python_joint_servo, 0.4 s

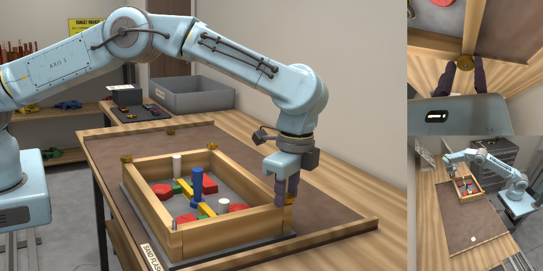R joints 32 60 -14 53 -10 80 -2, 600 -420 101, 0 0 -100, 91 42 0, 37. Torso joints 519. Base. Camera 161 -979 445, 39 86 -32, 91 -41 1
arm.servo_j([0.565, 1.052, -0.241, 0.923, -0.173, 1.404, -0.034])
arm.gripper.move(0.037)
torso.move(0.519)
base.move(0.000, 0.000, 0.000)

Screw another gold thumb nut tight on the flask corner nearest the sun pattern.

arm.servo_j([0.646, 0.991, -0.034, 1.035, -0.335, 1.317, -0.813])
